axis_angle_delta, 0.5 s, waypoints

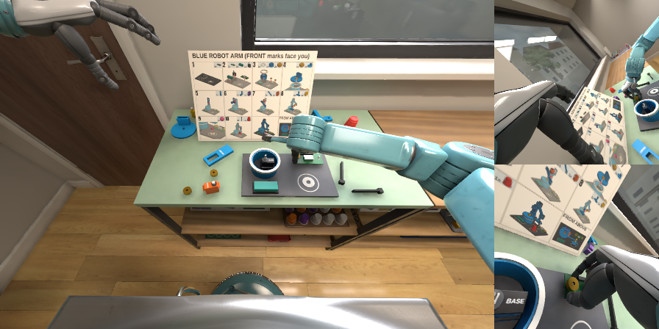R 534 -164 843, 3 -2 -100, 86 -51 4, 16, tips 8 26 123, 17 68 126, 7 45 64. L 530 228 1132, 25 -44 -86, -43 75 -50, 96, tips 15 17 121, 21 -110 122, 4 -111 123. Base. Camera 174 0 1275, 59 0 -80, 1 -100 0

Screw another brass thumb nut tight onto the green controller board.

right position: 0.0 0.0 0.0; rotation: 0.01 0.00 1.00 3.6; gripper: 1.7; thumb: 0.7 -0.1 0.1; index: -0.2 0.2 0.0; middle: -0.1 -0.2 1.0
left gripper: 9.5; thumb: 0.0 0.0 0.0; index: 0.0 0.0 -0.1; middle: 0.0 0.0 0.0
base: 0.0 0.0 0.0
